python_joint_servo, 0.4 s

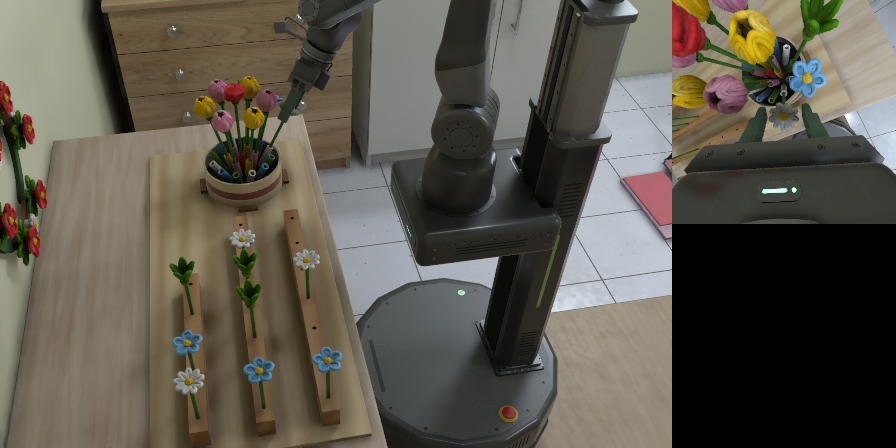R joints 26 10 115 34 37 -25, 389 -139 160, 48 14 -86, -34 -88 -33, 50. Torso joints 436. Base. Camera 505 1095 1030, -12 -71 -69, -98 17 0
arm.servo_j([0.457, 0.174, 2.001, 0.592, 0.645, -0.444])
arm.gripper.move(0.050)
torso.move(0.436)
base.move(0.000, 0.000, 0.000)

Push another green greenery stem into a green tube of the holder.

arm.servo_j([0.487, 0.092, 1.994, 0.544, 0.734, -0.402])
